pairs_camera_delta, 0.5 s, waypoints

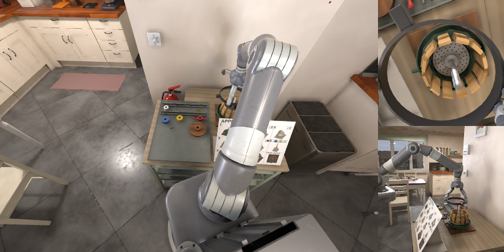R 287 -209 954, -1 58 81, 43 -73 53, 152, tips 0 -95 174, 30 89 178, 0 95 176, -30 89 178. Base. Camera 907, 0 -58 -81

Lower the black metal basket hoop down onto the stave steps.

position x=+38 y=+24 z=+66 rotation rx=+0.2 ry=+4.8 rz=+6.3 grip=-1 thumb thumb_x=+0 thumb_y=+22 thumb_z=+8 index index_x=+0 index_y=-8 index_z=+3 middle middle_x=+0 middle_y=-16 middle_z=+6 ring ring_x=+0 ring_y=-9 ring_z=+3 | base forward=+0 left=+0 turn_left=+0.0
